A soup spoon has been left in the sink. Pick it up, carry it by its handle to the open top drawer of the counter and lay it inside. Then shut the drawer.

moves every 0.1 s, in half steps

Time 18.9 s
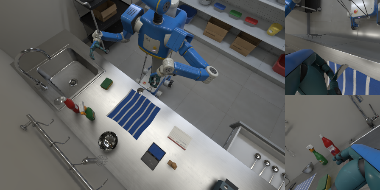C565 R416729448564511424424501436096t515488623i521606624m504606625e455770545 L525724368476573436553455428000t518464605i520451607m507455563e618704384

B488573511
B488572511
B488571511
B489569511
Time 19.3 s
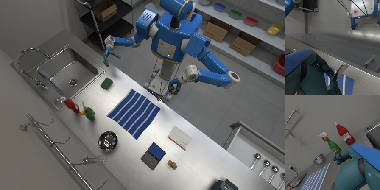C565 R443729433566511426426501433096t515488623i521606624m504606625e484770529 L555724356478573436555455430000t518464605i520451607m507455563e651704374

B489568511
B489565511
B489563510
B490561510
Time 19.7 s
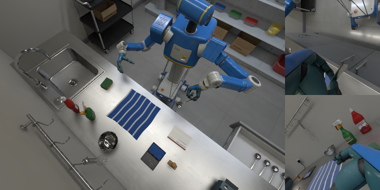C565 R476729416569511428428501431096t515488623i521606624m504606625e510770515 L590724344480573435558455432000t518464605i520451607m507455563e683704366

Lt500497499 B490559510
B491555509
B492553508
B492549507
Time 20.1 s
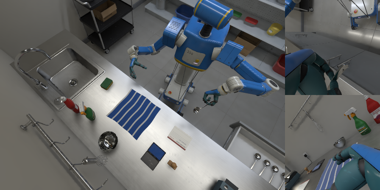C565 R501729404571511430430501429096t515488623i521606624m504606625e532770504 L617724335482573434559455433000t517465606i520451607m507455563e710704360

B492545507
B493541507
B495537506
B495532505
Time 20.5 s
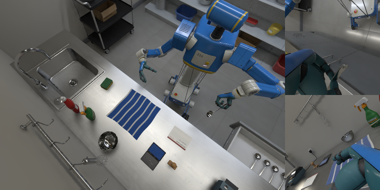C565 R520728396572511432431501427096t515488623i521606624m504606625e550770496 L637724329483573434561455435000t517465606i520451607m507455563e729704356

B495528504
B496524504
B497519503
B498514502
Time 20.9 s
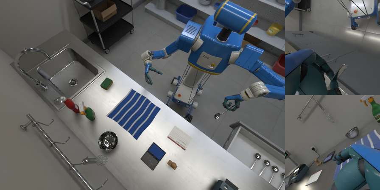C565 R530728392573511433432501427096t515488623i521606624m504606625e560770492 L648724326484573434561455435000t517465606i520451607m507455563e741704353

B499510502
hold
hold
hold
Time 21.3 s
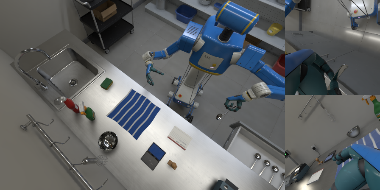C565 R531729391573511433432501426096t515488623i521606624m504606625e562770491 L650724326484573434562455435000t517465606i520451607m507455563e744704353

hold
hold
hold
L508502495
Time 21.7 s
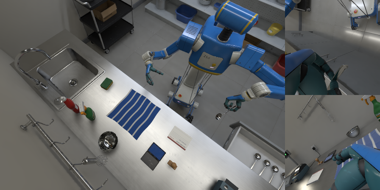C565 R531729391573511433432501426096t515488623i521606624m504606625e562770491 L649724326484573434561455435000t517465606i520451607m507455563e744704353

L514506490
L522510481
L529516474
L539522463
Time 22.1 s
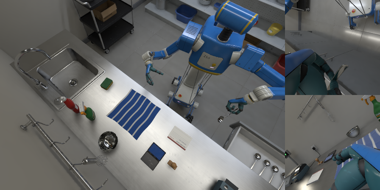C565 R531729392573511433432501426096t515488623i521606624m504606625e562770491 L654727321484573434561455435000t517465606i520451607m507455563e747704356

L547528454497500501500
L556534448
L562540442
L564542439498502499500
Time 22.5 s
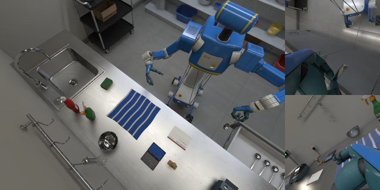C565 R531729392573511433432501426096t515488623i521606624m504606625e562770491 L665735310484573433561454436000t517465606i520451607m507455563e753705362

L563542436496502499500
L560544437
L559544438496500499500
L558548437
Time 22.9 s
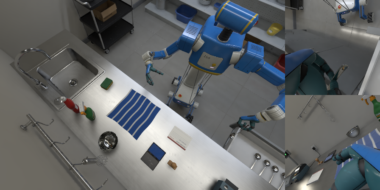C565 R531729391573511433432501426096t515488623i521606624m504606625e562770491 L678745296483571432561453436000t517465606i520451607m507455563e756709366

L558548437497500498500
L555552438496502499500
L552554439
L547558440496500499500
